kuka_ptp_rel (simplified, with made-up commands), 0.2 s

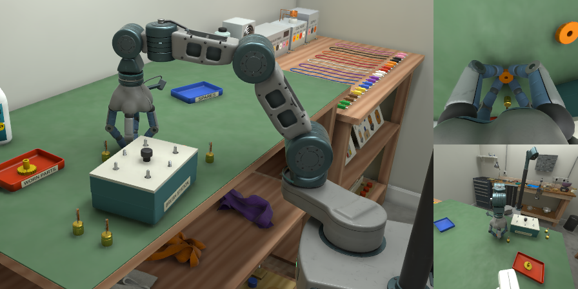R joints 35 -45 27 66 0 87 -96, 627 -20 1079, 0 0 -100, -27 96 0, 22, tips 0 -20 156, 21 0 157, 0 22 157, -21 0 158. Torso joints 591. Base. Camera 151 1064 1653, 21 -87 -44, -97 -26 5

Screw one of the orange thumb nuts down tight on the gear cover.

PTP_REL {A1 -5.79, A2 7.26, A3 -2.35, A4 -1.43, A5 0.58, A6 3.78, A7 -2.05}
GRIP(7.6)
